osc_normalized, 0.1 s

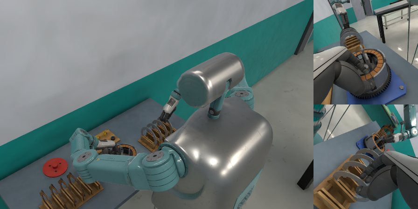R 436 -291 127, 14 0 -99, -7 100 -1, 18, tips 15 30 124, 21 63 126, 4 63 125. L 434 91 83, -42 -9 -90, -1 100 -9, 7, tips 15 -32 124, 15 -64 125, 7 -45 63. Base. Camera -261 653 1142, 50 -61 -62, -72 -69 9

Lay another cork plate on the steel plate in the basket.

[0.000, 0.000, 0.000, 0.000, 0.000, 0.000, 0.62, 0.000, 0.000, 0.000, 0.000, 0.000, 0.000, 0.000, 0.000, 0.000, 0.000, 0.000, 0.000, 0.000, 0.000, 0.000, 1.00, -0.005, 0.064, 0.015, -0.008, -0.056, 0.015, 0.000, 0.000, 0.000, 0.000, 0.000, 0.000]
